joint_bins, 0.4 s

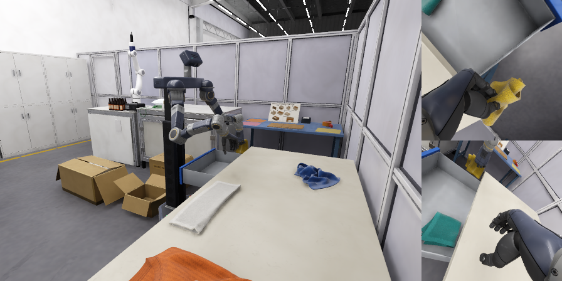R joints 48 44 -43 76 73 -98 -74, 498 -240 932, 5 8 -100, 16 98 9, 60, tips 15 9 124, 21 84 125, 4 85 125, -12 84 122, -28 87 109. L joints 68 42 -97 104 29 -100 -53, 368 302 840, 3 77 -64, -7 64 76, 3, tips 15 -32 125, 21 -50 125, 4 -49 126, -12 -47 122, -27 -49 109. Torso joints 619. Base. Camera 1049 -1475 1346, -47 85 -25, 88 48 1

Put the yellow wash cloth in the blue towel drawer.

128 128 128 128 128 128 128 161 128 128 128 128 128 128 128 128 128 128 128 128 128 128 128 89 116 126 112 103 118 158 0 128 128 128 128 128 128 128 128 128 128 128 128 128 128 128 128 128 128 128
